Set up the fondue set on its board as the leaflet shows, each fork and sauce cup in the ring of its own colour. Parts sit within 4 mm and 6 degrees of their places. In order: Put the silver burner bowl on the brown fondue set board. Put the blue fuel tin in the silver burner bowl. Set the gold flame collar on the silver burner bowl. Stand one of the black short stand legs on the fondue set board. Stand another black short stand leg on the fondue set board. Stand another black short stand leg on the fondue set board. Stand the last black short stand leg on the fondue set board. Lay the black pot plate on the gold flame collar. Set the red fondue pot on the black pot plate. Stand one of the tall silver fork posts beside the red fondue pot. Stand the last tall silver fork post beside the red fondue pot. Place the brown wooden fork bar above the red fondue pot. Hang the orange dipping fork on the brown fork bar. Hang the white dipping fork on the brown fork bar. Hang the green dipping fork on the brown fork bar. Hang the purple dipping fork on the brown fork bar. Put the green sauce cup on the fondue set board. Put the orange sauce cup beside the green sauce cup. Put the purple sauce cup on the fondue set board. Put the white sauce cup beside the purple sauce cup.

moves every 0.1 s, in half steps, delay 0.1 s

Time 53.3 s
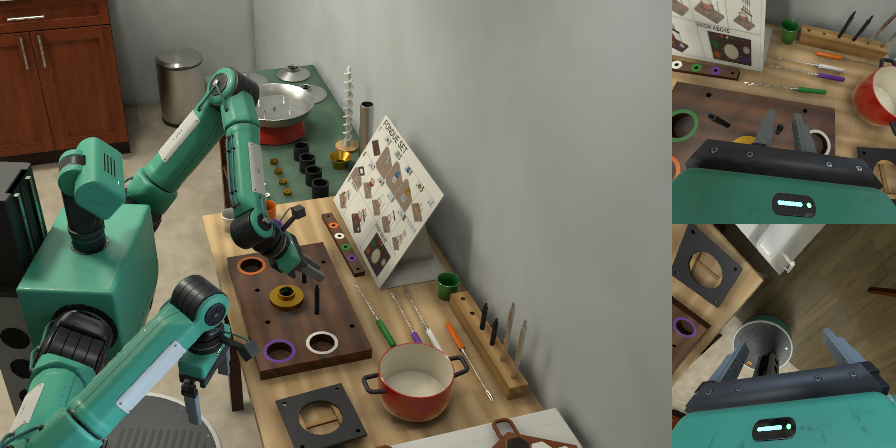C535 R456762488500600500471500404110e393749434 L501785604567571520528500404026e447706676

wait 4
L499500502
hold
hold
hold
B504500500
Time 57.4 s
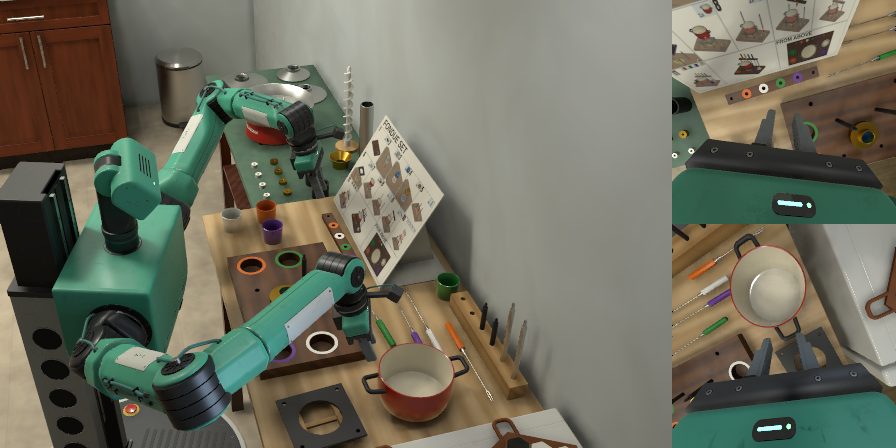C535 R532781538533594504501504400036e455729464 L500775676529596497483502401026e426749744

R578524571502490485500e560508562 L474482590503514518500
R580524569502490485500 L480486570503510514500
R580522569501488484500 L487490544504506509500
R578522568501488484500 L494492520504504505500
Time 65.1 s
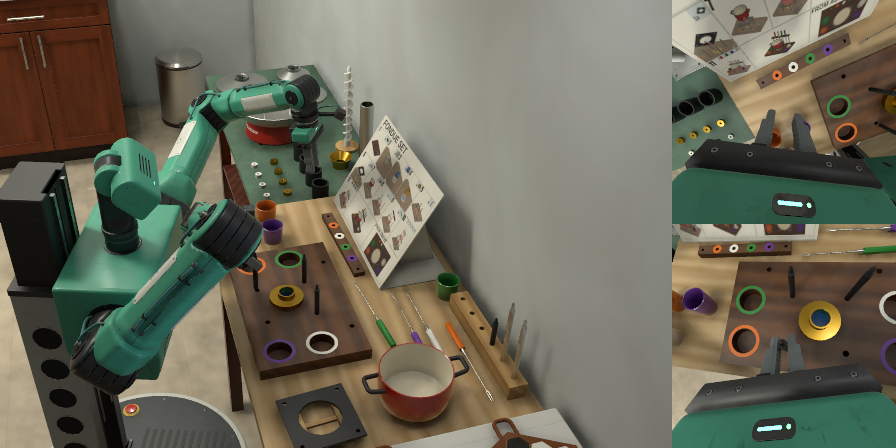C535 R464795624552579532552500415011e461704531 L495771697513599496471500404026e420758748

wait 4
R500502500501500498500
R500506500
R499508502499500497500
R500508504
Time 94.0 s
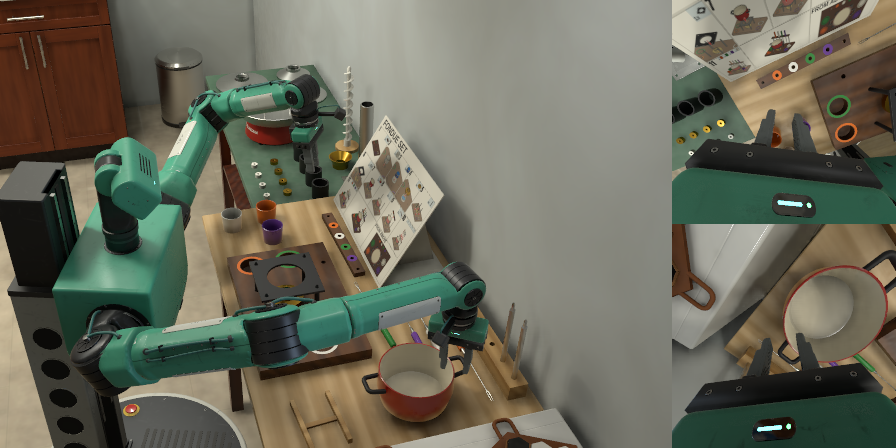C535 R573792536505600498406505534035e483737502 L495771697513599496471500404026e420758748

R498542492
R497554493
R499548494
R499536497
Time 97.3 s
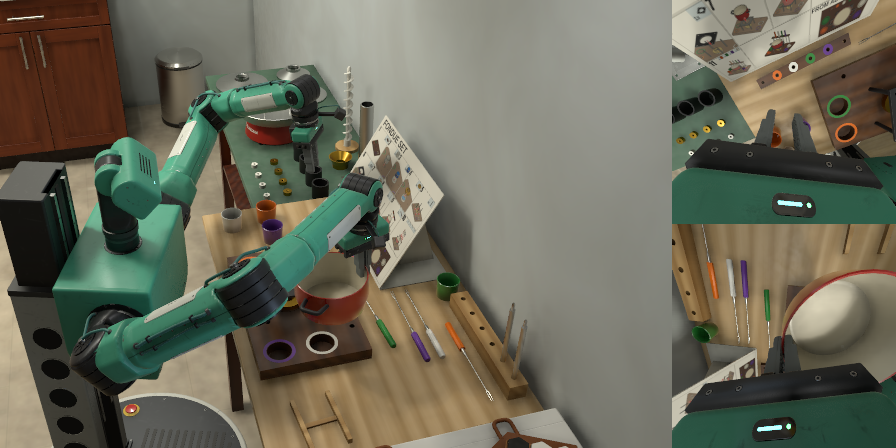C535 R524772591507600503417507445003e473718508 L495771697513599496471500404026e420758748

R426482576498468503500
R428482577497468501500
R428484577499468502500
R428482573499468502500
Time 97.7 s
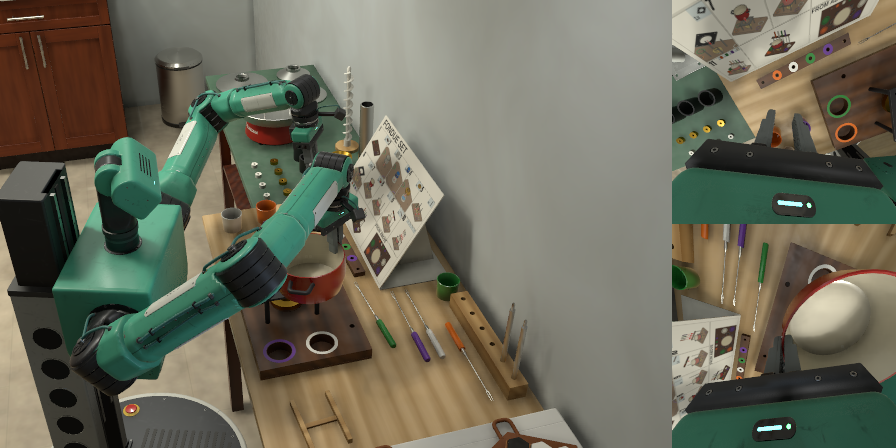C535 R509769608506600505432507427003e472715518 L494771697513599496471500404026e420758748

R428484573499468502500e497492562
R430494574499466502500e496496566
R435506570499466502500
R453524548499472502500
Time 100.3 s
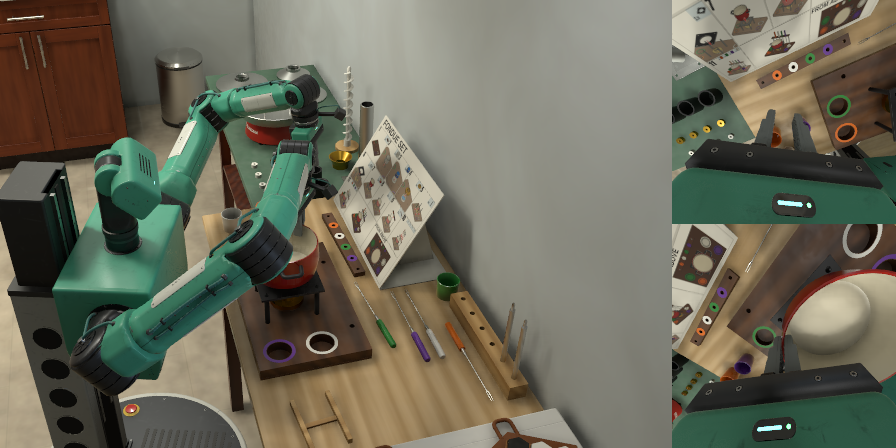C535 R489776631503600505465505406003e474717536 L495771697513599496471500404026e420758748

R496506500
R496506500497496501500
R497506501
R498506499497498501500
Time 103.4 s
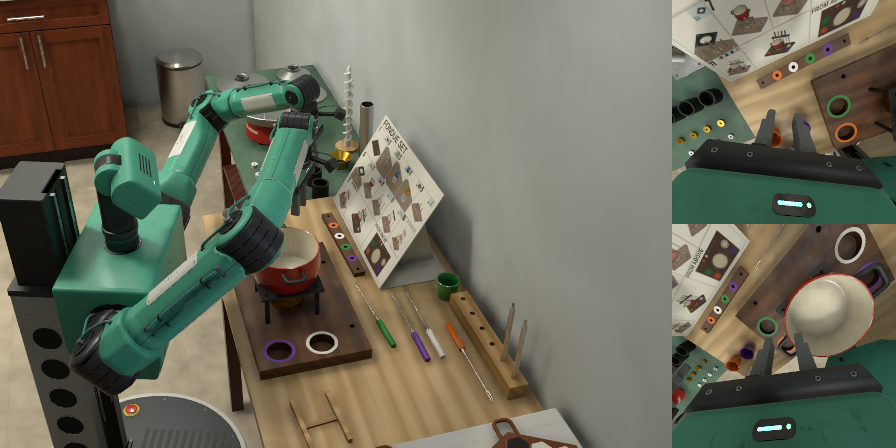C535 R489759631502600504469505405030e470712538 L495771697514599496471500404026e420758748

B505500500
B506500500
B508500500
B509500500
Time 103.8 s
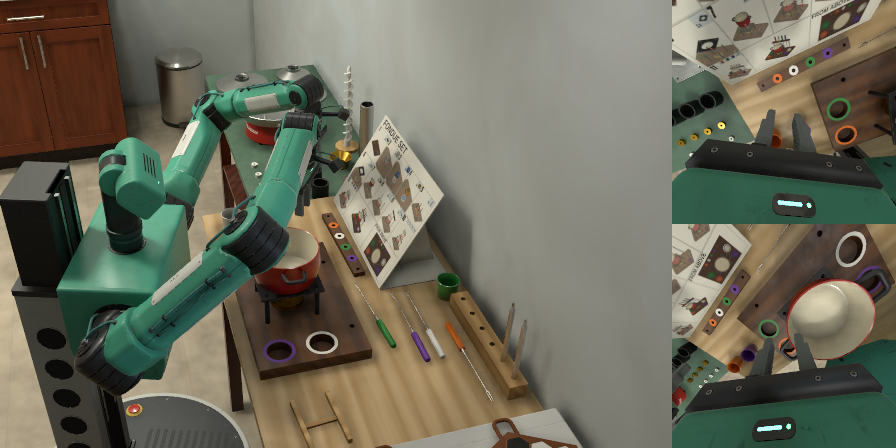C535 R492759631502600504469505405030e472712538 L497771697513599496471500404026e422758748

B509500500
B509500500
B510500500
B510500500
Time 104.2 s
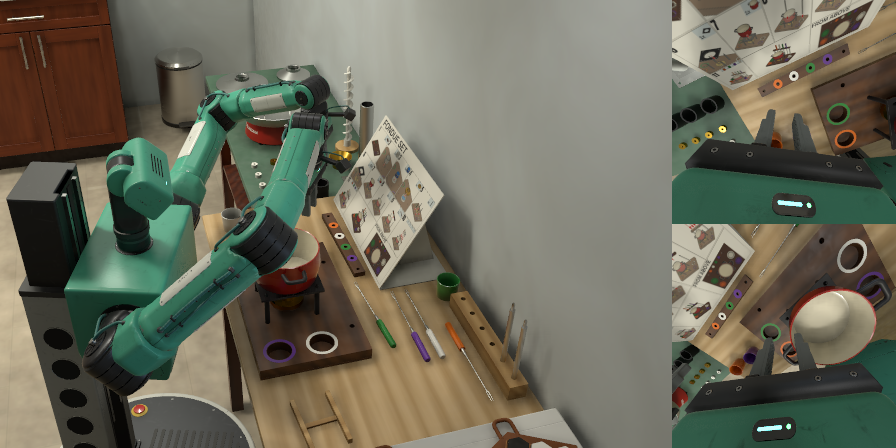C535 R496759631502600504469505405030e476712538 L501771697513599496471500404026e426758748

B511500500
B511500500
B510500500
B510500500
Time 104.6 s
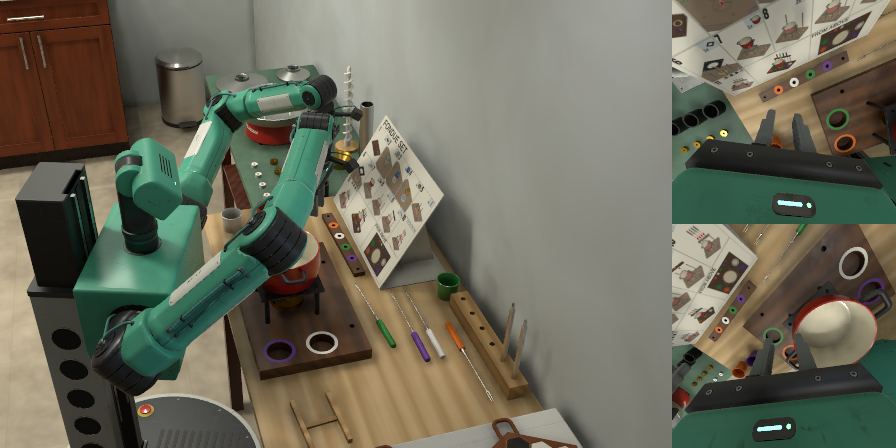C535 R500759631502600504469505405030e481712538 L506771697513599496471500404026e431758748

B509500500
B509500500
B508500500
B507500500
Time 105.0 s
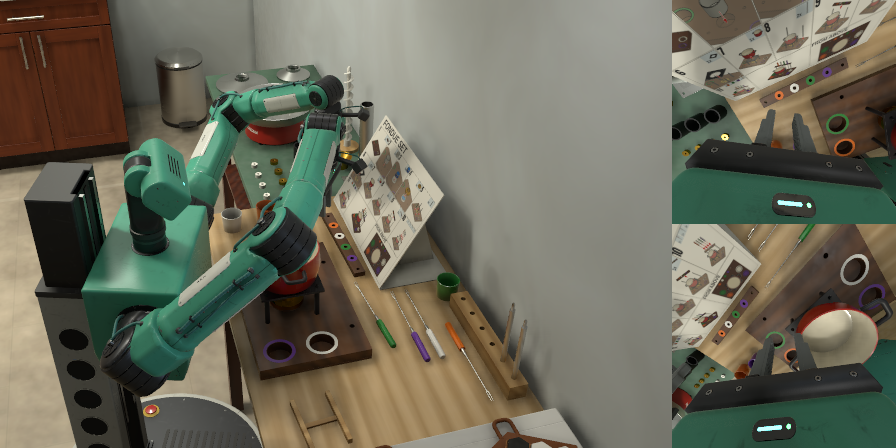C535 R504759631502600504469505405030e485712537 L510771696513599496471500404026e435758747

B506500500
B505500500
B504500500
hold
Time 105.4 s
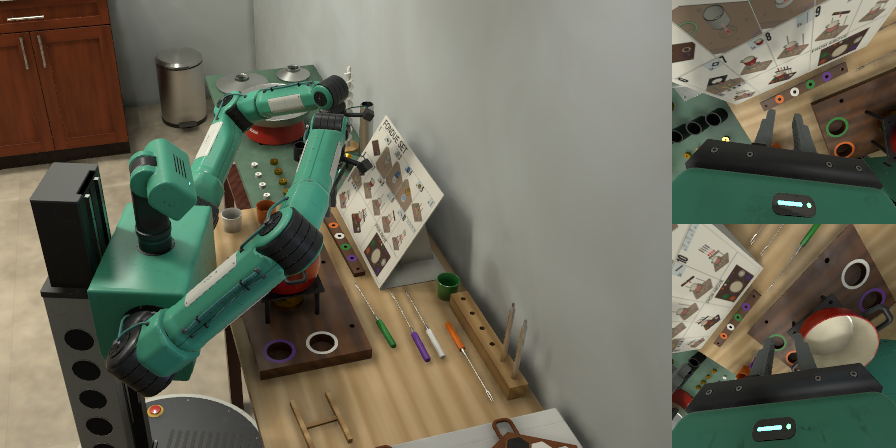C535 R507759631502600504469505405030e488712537 L513771696513599496471500404026e438758747

hold
hold
hold
hold
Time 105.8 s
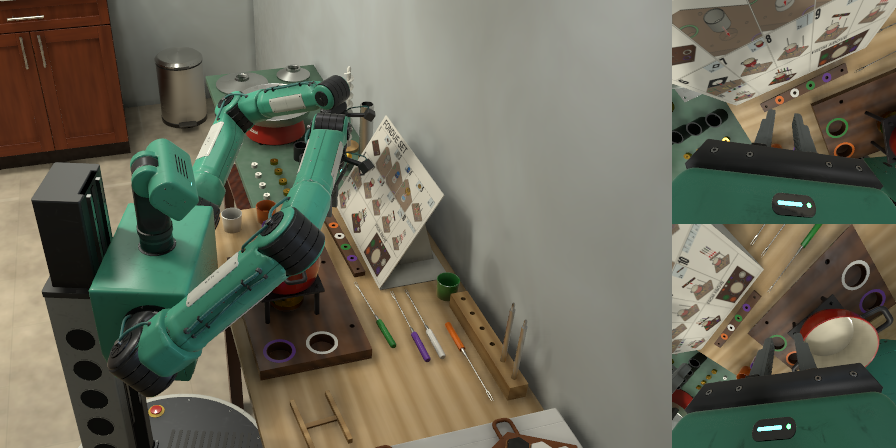C535 R508759631502600504469505405030e488712537 L513771696513599496471500404026e438758747

hold
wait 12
R510502488499498497506
R529506473499496497500
R553510453499494494500
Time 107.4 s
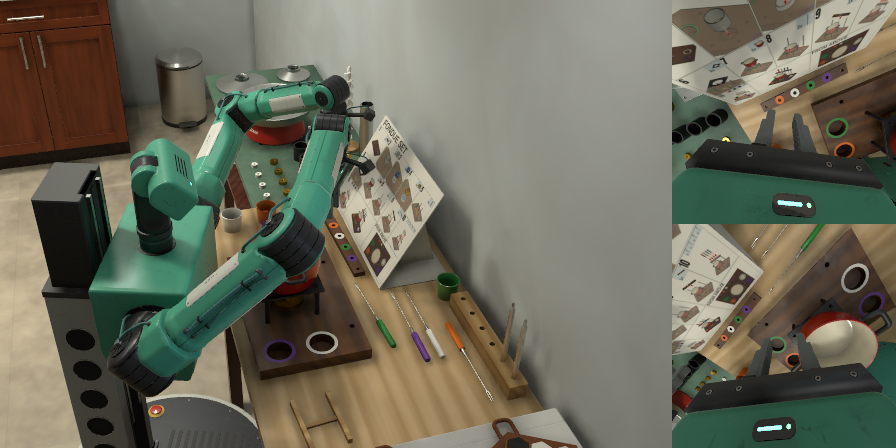C535 R509760629503600504470505405036e488712537 L513771696513599496471500404026e438758747

R573514440497492489500
R583516432497490489500e516516456
R584518430497490489500
R584516430497492489500
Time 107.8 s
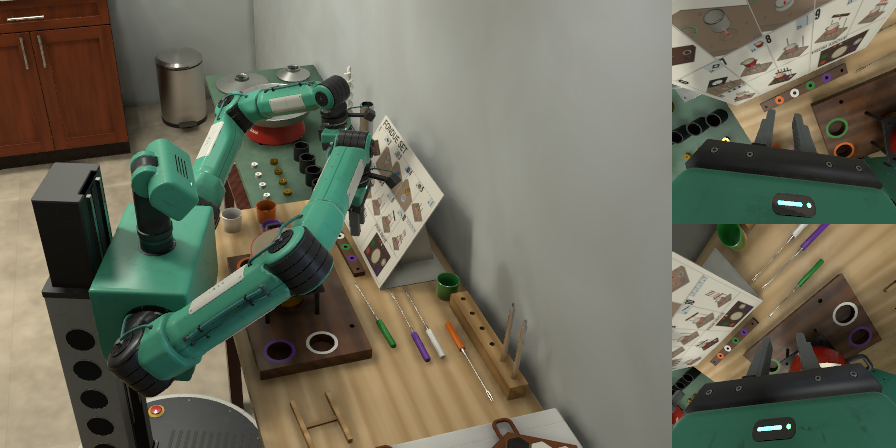C535 R526763616509600503476505403036e492716528 L513771696513599496471500404026e438758747

R585516428496490488500
R587516429496490488500
R585518428497490489500e512522463
R584516430497490489500e510520466
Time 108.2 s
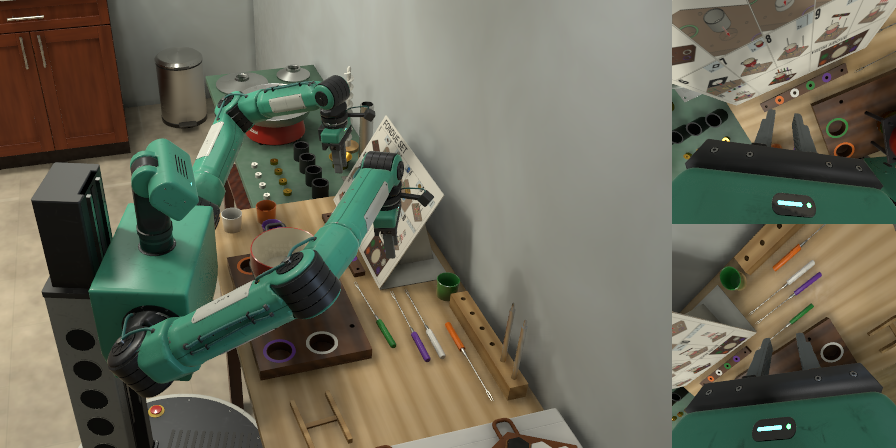C535 R545768601517599501484504401036e496721518 L513771696513599496471500404026e438758747

R586516431497492486500e510524469
R586518431497492486500e512526470
R584516430497490489500e513528472
R585516428497490489500e513528475
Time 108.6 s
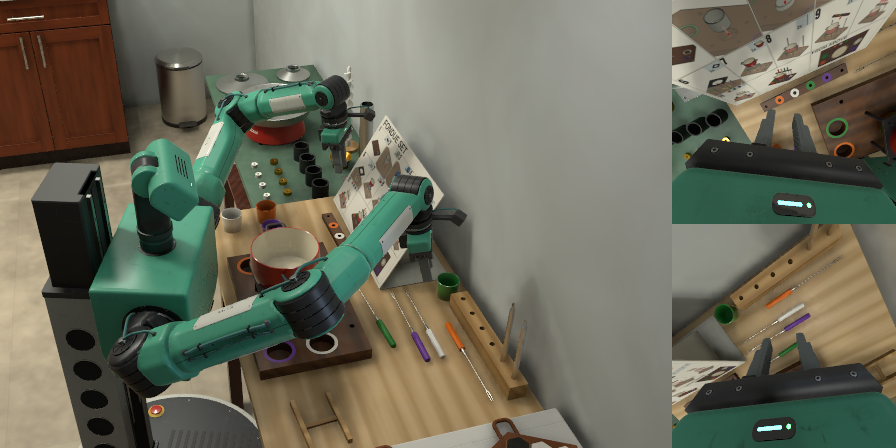C535 R564772586525597500491503400036e498726510 L513771696513599496471500404026e438758747

R587516429496490488500
R585516433496490488500
R582516433499492487500
R569514442499494490500
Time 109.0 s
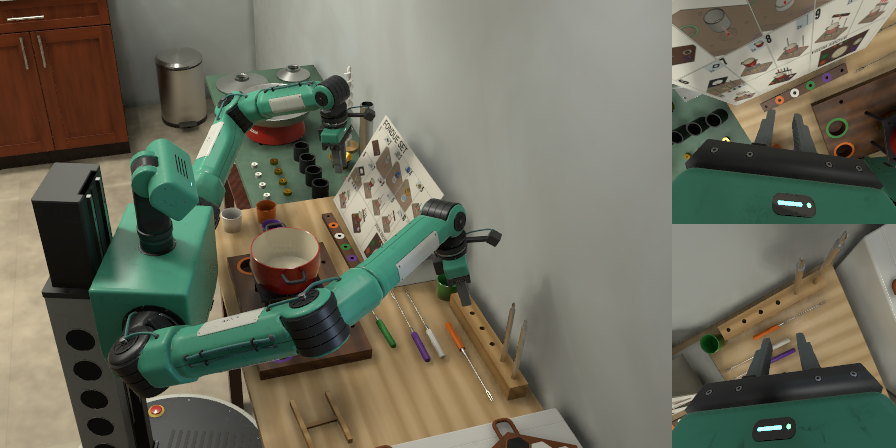C535 R584776571533594500499500400036e500732505 L513771696513599496471500404026e438758747

R551508456498494492500
R530502474
R514500485499498497500
hold
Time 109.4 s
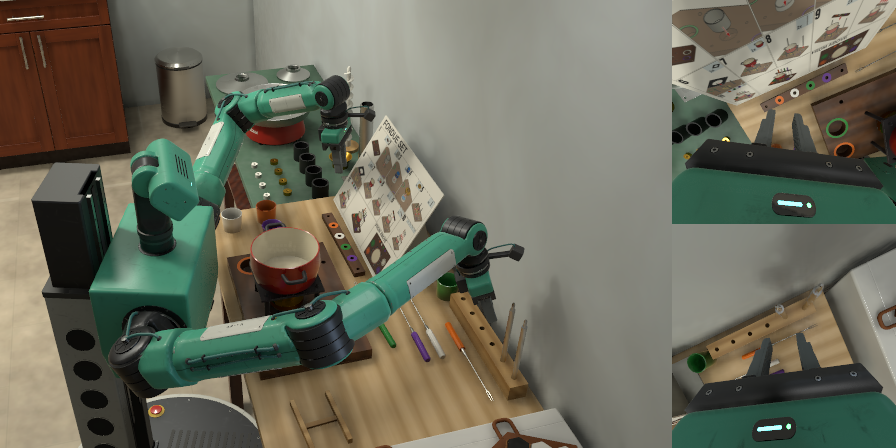C535 R594778563537593500502499400036e502737503 L513771696513599496471500404026e438758747

hold
R498498499
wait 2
R506502499
R517508499
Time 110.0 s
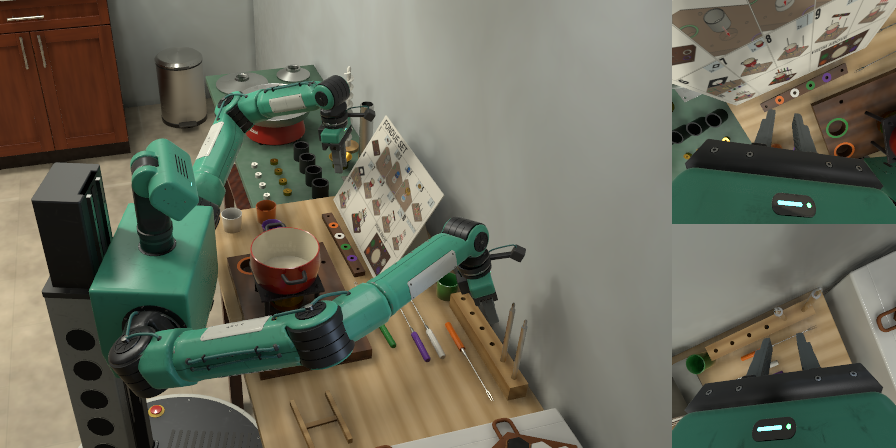C535 R594778562537593500503499400036e503737503 L513771696513599496471500404026e438758747

R533516500
R542520501501500498500
R537518497
R527512498
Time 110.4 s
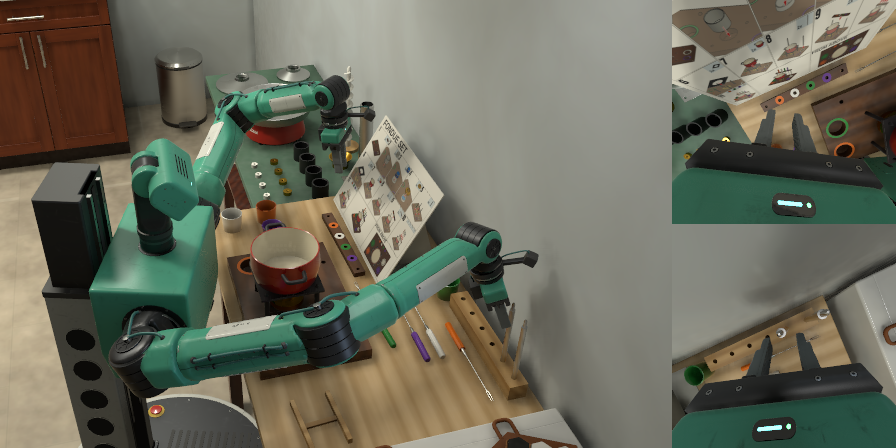C535 R602782563537593501503500400036e506741508 L513771696513599496471500404026e438758747

R517508499
R508504498
R502500497
hold
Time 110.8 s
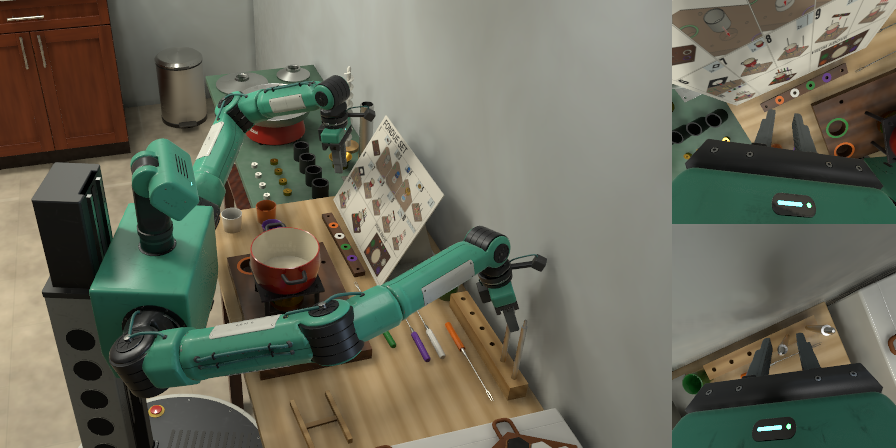C535 R606784562538593501503500400036e507744511 L513771696513599496471500404026e438758747

R498498499500500500464
hold
hold
hold
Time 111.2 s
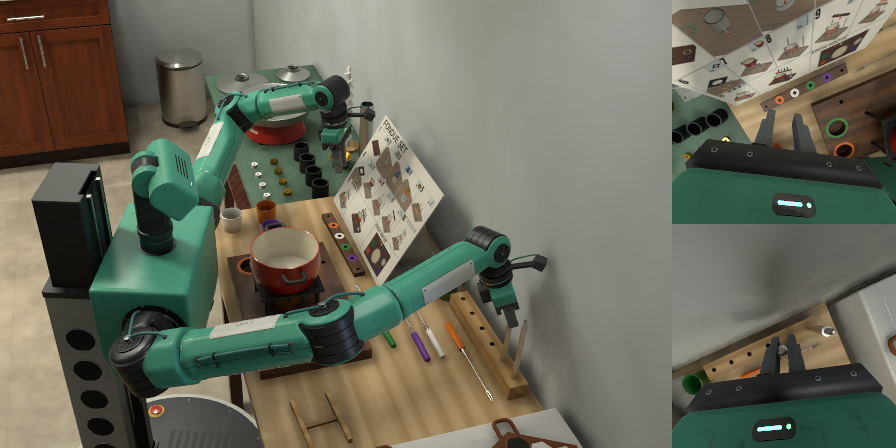C535 R606784563537593500503499400011e508744512 L513771696513599496471500404026e438758747

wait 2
R497482498
R497466498
R497452498
R494444501
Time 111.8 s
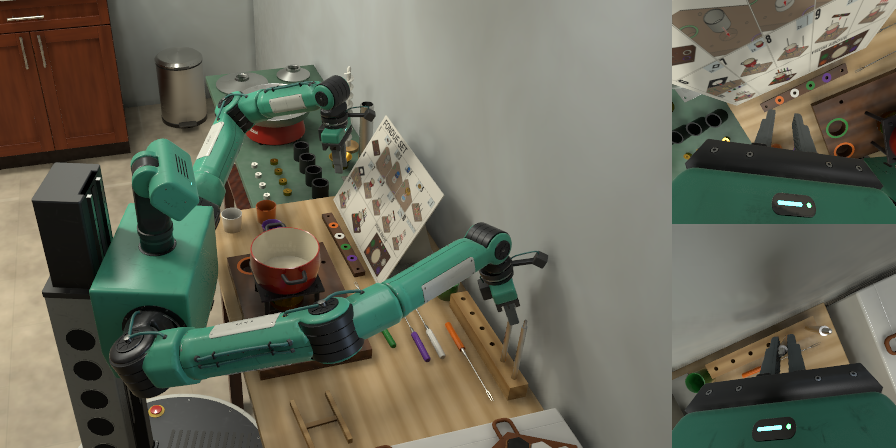C535 R606781562537593501503500400011e507743513 L513771696513599496471500404026e438758747

R482438514499498497500
R462438530499496497500
R440454547500494500500e482462503
R424478561502494501500
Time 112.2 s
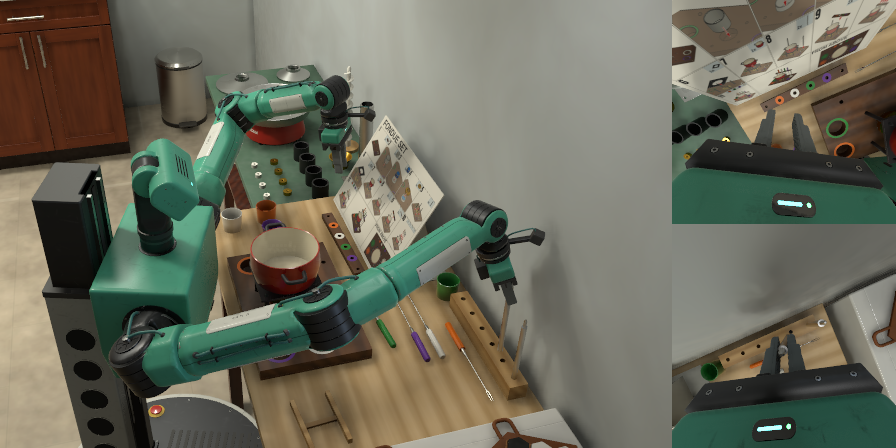C535 R602768566539592501504499400011e505737515 L513771696513599496471500404026e438758747

R419492565500494500500
R418496567500494500500
R419498569501494503500
R419500569501494503500
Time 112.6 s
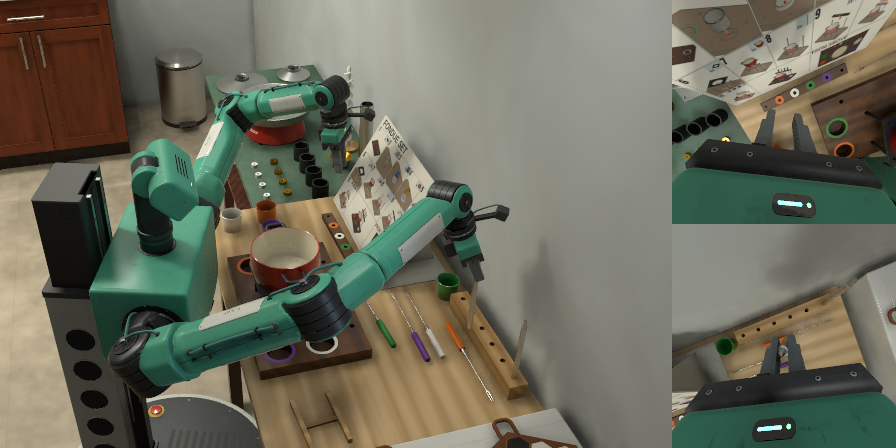C535 R586765580539592502509499400011e501730513 L513771696513599496471500404026e438758747

R419498569
R417498568500496500500
R418498567500494500500e488478526
R420498568502494501500e488478530
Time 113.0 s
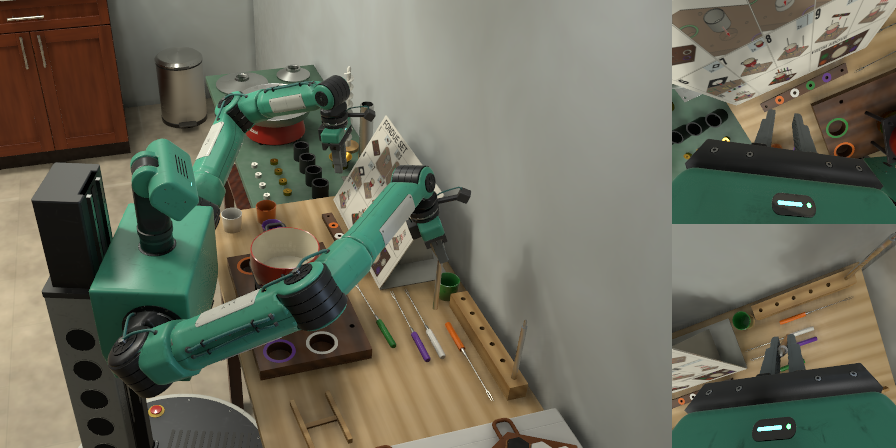C535 R568765596538592504512499401011e498725516 L513771696513599496471500404026e438758747

R419498569502494501500e490480534
R420496568500494500500e491482537
R418498567500494500500e489484543
R418498567500494500500e488484545
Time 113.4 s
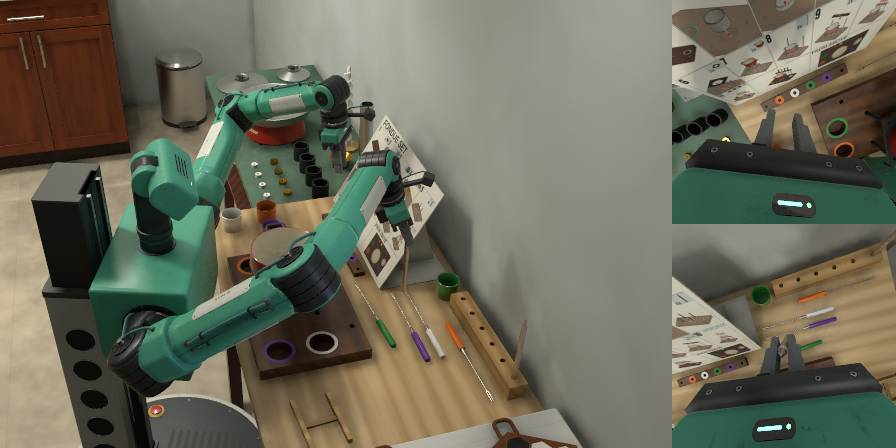C535 R551765612538592506517499401011e495720522 L513771696513599496471500404026e438758747

R420498568502494501500e488486549
R420498568502494501500
R420498568
R420496568500496500500
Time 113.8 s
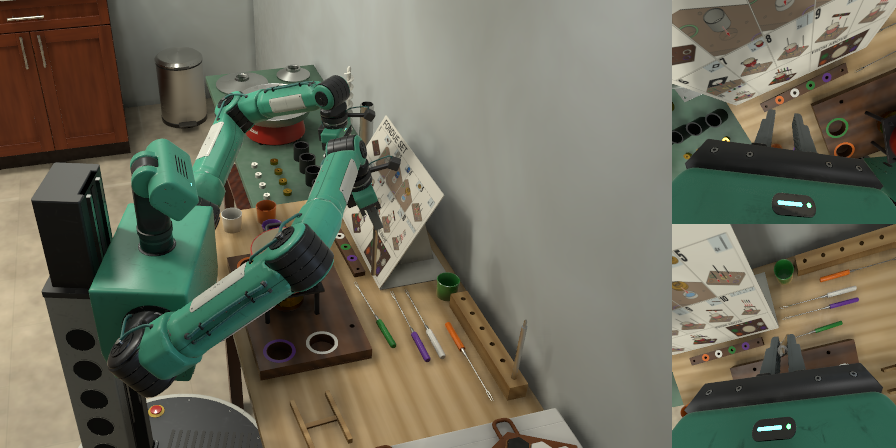C535 R534765627537592508521500402011e492716532 L513771696513599496471500404026e438758747

R420498568500494500500
R420500568500494500500
R421510566500494500500e478492562
R427522560500494500500e480496558
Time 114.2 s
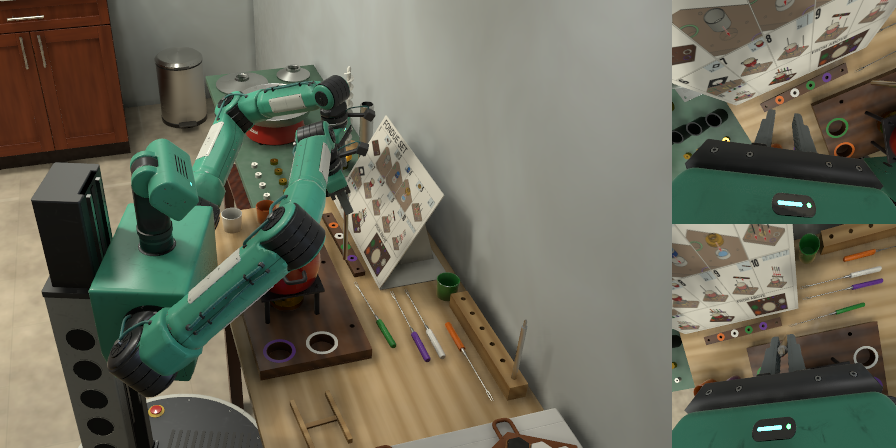C535 R516765642537593509524500403011e488714545 L513771696513599496471500404026e438758747

R448534541502494501500e493506541
R471542520
R490534505
R497518501
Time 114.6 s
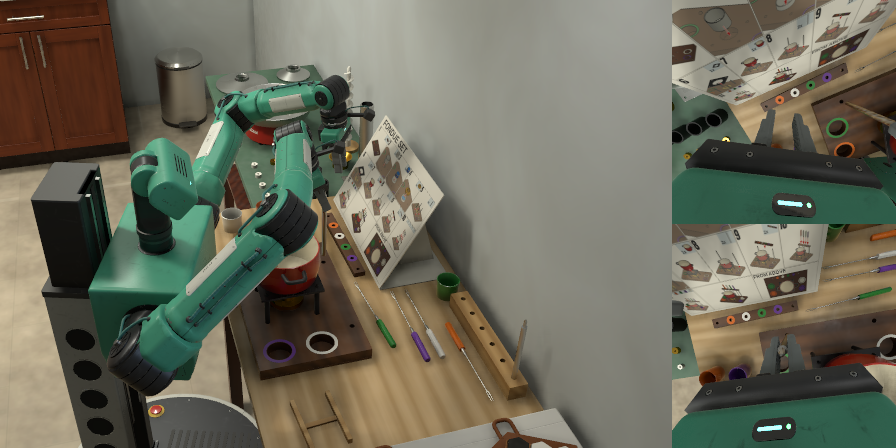C535 R505773652536593511528500404011e485714554 L513771696513599496471500404026e438758747

R497506498
hold
hold
hold
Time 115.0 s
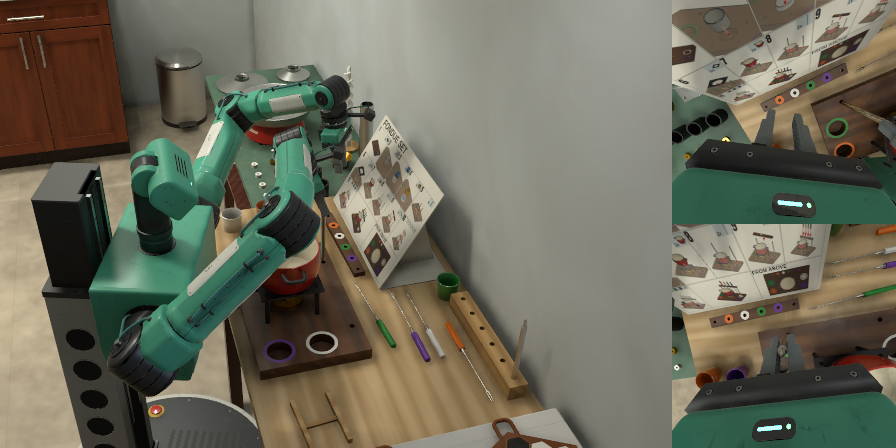C535 R505775653536593511528500404011e486715554 L513771696513599496471500404026e438758747

hold
R498498499
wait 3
R499500497
R499506497
R498508499
R498508499
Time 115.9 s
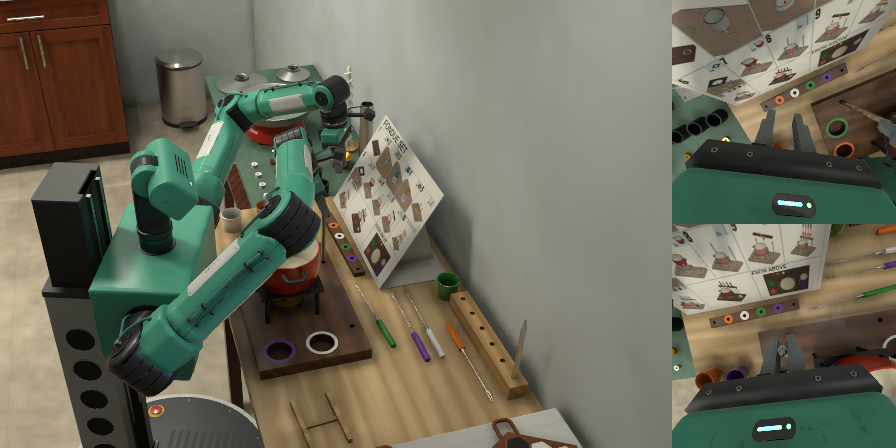C535 R505776653536593511528500404011e486715554 L513771696513599496471500404026e438758747

R498510499
R499510497
R499508497
R498508499
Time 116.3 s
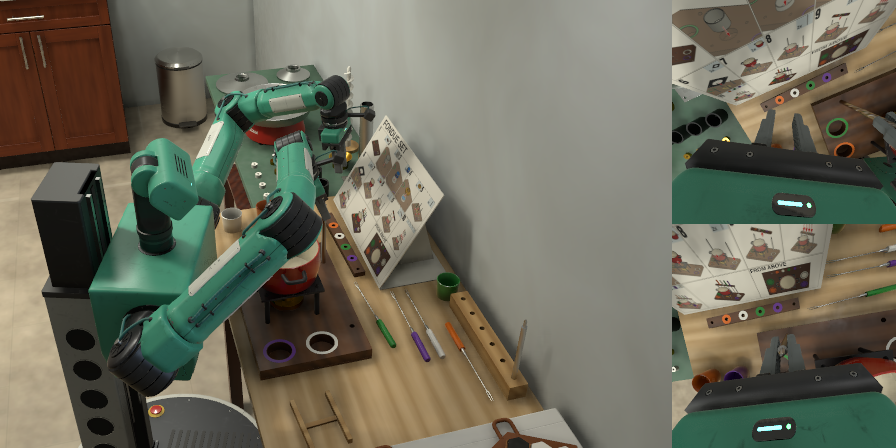C535 R505779653536593511528500404011e487716555 L513771696513599496471500404026e438758747

R497508498
R497510498
R498510499
R498510499
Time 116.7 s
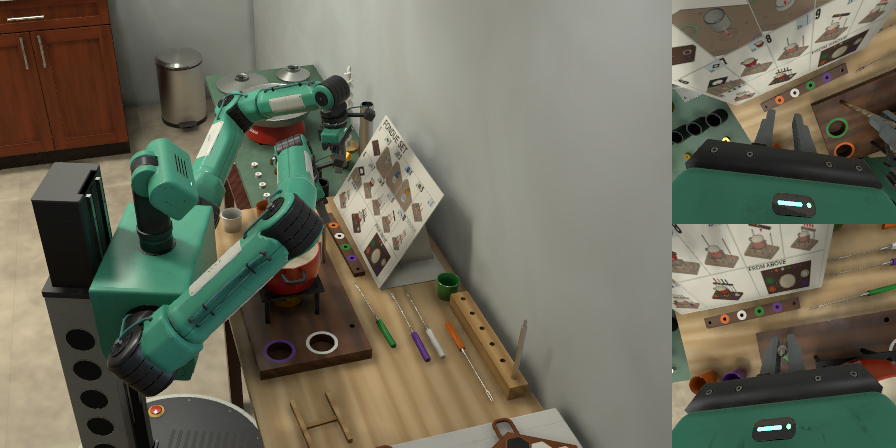C535 R505781653536593511528500404011e487716555 L513771696513599496471500404026e438758747

R498508496
R498508496
R499508497
hold
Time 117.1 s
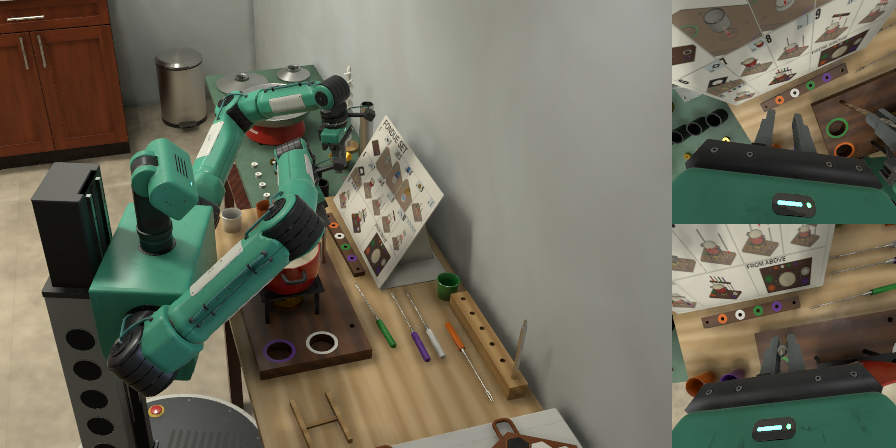C535 R505783653536593511528500404011e488717555 L513771696513599496471500404026e438758747

hold
R498498499
hold
hold
hold
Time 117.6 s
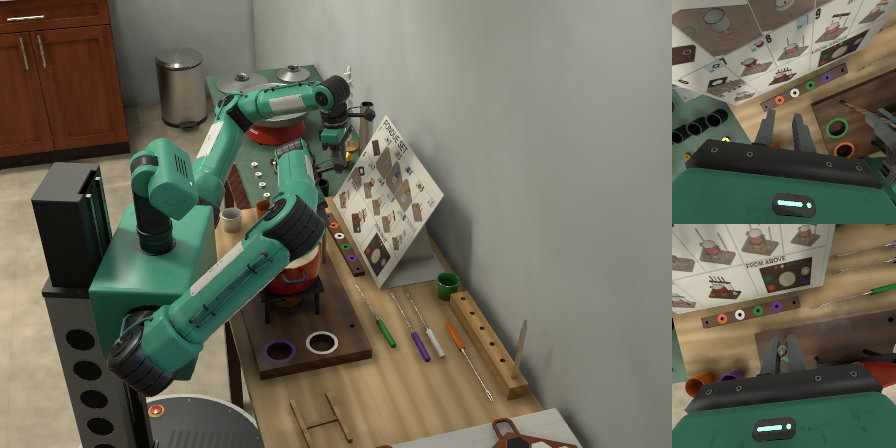C535 R505784653536593511528500404011e488717555 L513771696513599496471500404026e438758747

hold
R499498497500500500515
hold
hold
hold
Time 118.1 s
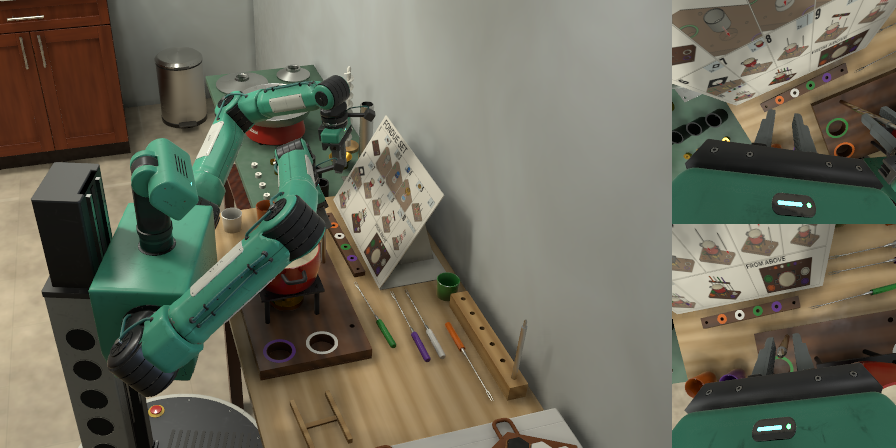C535 R505784653536593511528500404026e488717555 L513771696513599496471500404026e438758747

R497490498
R497478498501500498500
R512458503
R537440512
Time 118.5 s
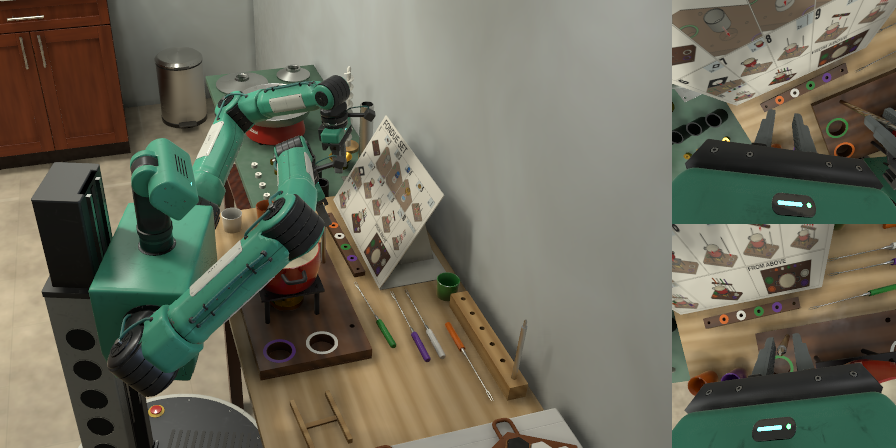C535 R506781653537592511528500404026e488717555 L513771696513599496471500404026e438758747

R563436513501502498500
R582440502499504497500
R592452482499506497510
R593466461502506497500
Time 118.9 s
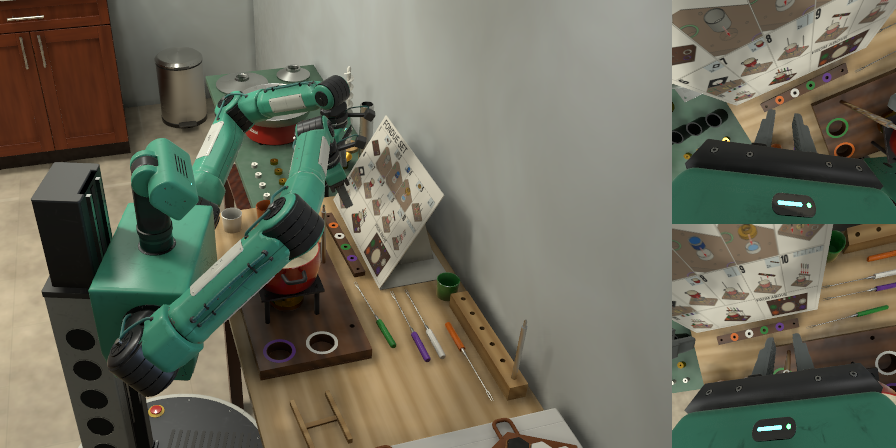C535 R521768654537592510526500403026e488717556 L513771696513599496471500404026e438758747

R589480445502506497500e517506466
R580492432500506496500
R574502424500506496500
R570510419500506496500
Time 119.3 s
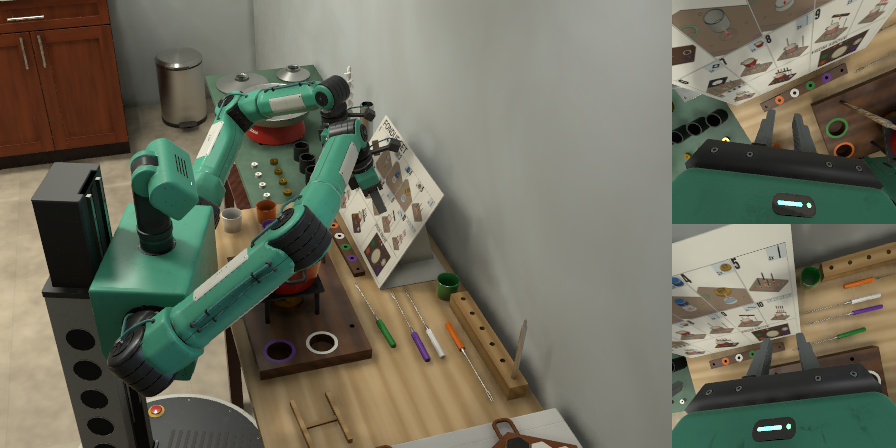C535 R540765642540591509522500402036e491719549 L513771696513599496471500404026e438758747

R565516416499506497500
R560520412499506497500
R556524410
R555526409501504498500
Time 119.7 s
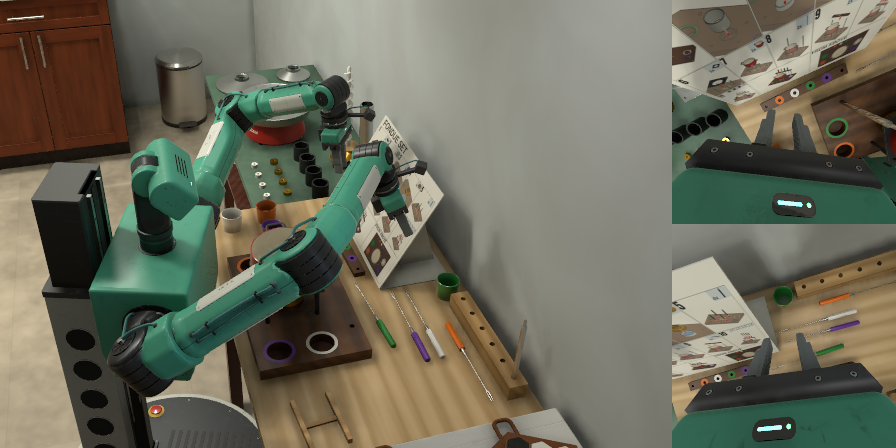C535 R554769623542590507518499402036e496722535 L513771696513599496471500404026e438758747

R553526408502506497500e510516435
R552526410500506496500e507514440
R551526412499506497500e507520443
R552528410e509524444
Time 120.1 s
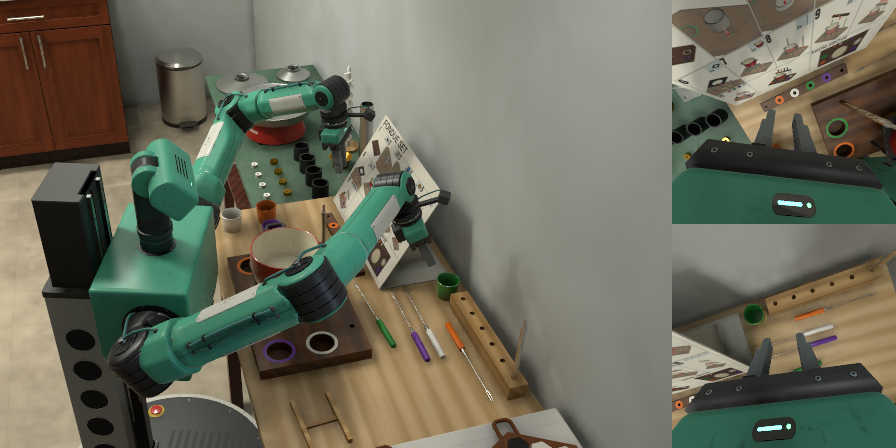C535 R567775604544590506514500401036e499725520 L513771696513599496471500404026e438758747

R552528410499504497500
R551528407499506497500
R552526410501506498500
R553526408502506497500
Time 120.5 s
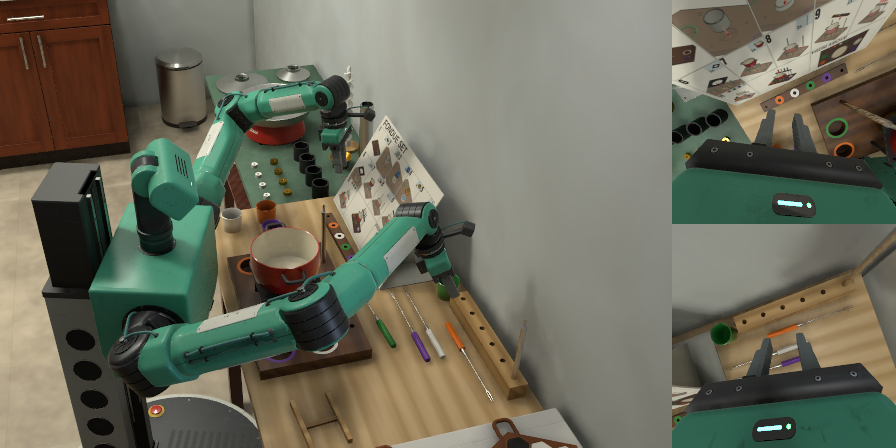C535 R578782584545589504510499401036e500730507 L513771696513599496471500404026e438758748

R553526408500504496500
R553520408499504497500
R552508410499506497500
R549488410500506496500e495510473
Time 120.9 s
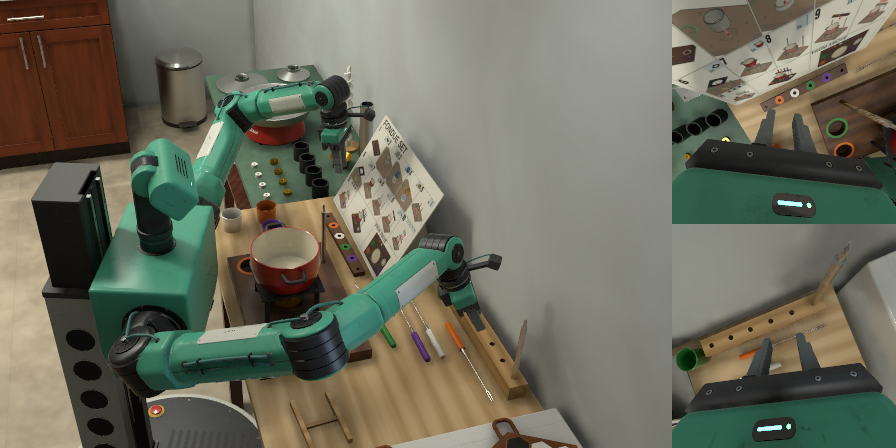C535 R590787564547588503507499400036e500737496 L513771696513599496471500404026e438758748

R539468423499506497500
R524452447501504498500
R512458474501502498500
R503470488
